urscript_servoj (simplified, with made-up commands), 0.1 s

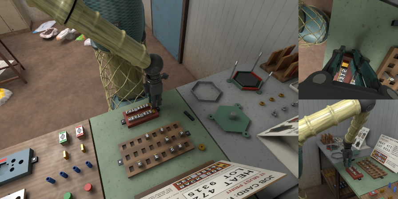R joints 117 3 46 112 105 43 172, 570 118 899, 0 0 -100, 99 17 0, 27. Torso joints 714. Base. Camera 1083 15 1529, -64 9 -76, 22 97 -6
servoj([2.0368, 0.0466, 0.8074, 1.9630, 1.8400, 0.7533, 3.0095])
rq_move(193)
set_torso([0.714])
set_base([0.000, 0.000, 0.0000])

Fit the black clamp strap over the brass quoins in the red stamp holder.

servoj([2.0617, 0.0651, 0.8337, 1.9699, 1.8742, 0.7825, 2.9765])
set_base([0.000, 0.000, -0.0001])
